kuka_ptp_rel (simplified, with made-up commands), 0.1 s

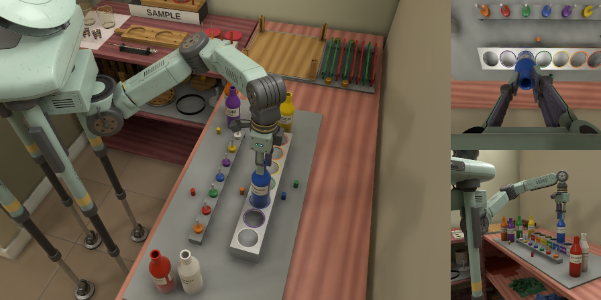R joints -14 116 80 81 66 103 132, 685 -276 237, 0 0 -100, 40 92 0, 24. Torso joints 610. Base. Camera 554 -883 981, 4 67 -74, 99 -10 -4

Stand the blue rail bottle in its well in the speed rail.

PTP_REL {A1 -0.45, A2 -0.17, A3 1.13, A4 1.16, A5 -0.07, A6 -1.51, A7 -0.13}
GRIP(0.0)
SET_torso({t1 -1.0})
